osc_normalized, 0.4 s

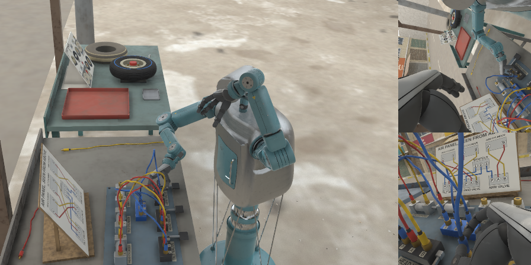R 478 36 907, 13 80 -59, 98 -17 -2, 3, tips 19 34 106, 21 58 107, 7 46 63. L 388 276 1392, 58 5 -81, 0 100 6, 96, tips 15 12 123, 21 -106 124, 4 -106 125. Base. Camera 1031 1592 2153, -37 -79 -49, -92 39 7

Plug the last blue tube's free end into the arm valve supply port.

[0.000, 0.000, 0.000, 0.000, 0.000, 0.000, 1.00, 0.002, 0.031, -0.019, 0.005, -0.028, -0.021, 0.000, 0.000, 0.000, 0.000, 0.000, 0.000, 0.000, 0.000, 0.000, -1.00, 0.000, 0.000, 0.000, 0.000, 0.000, 0.000, 0.000, 0.000, 0.000, 0.000, 0.000, 0.000]
